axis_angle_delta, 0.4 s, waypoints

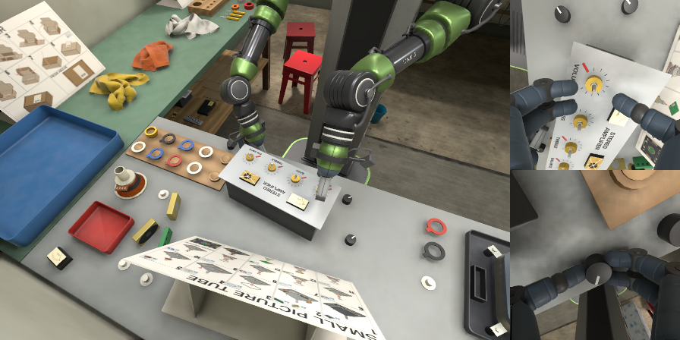R 390 -152 2, -2 -5 -100, -29 -96 5, 16, tips 0 -16 127, 12 18 131, -12 17 130. L 483 114 149, 0 0 -100, 98 22 0, 35, tips 0 26 130, 12 -25 131, -12 -25 131. Base. Camera 854 176 703, -48 -33 -81, -53 85 -4

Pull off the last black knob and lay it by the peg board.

right position: -0.1 0.0 -0.1; rotation: 0.14 -0.93 -0.33 0.1; gripper: 0.1; thumb: 0.0 1.3 -0.6; index: 0.0 -1.5 -0.9; middle: 0.0 -1.4 -0.8
left position: 0.0 0.0 0.0; gripper: 3.4; thumb: 0.0 0.0 0.0; index: 0.0 -0.1 0.0; middle: 0.0 0.0 0.0
base: 0.0 0.1 0.0
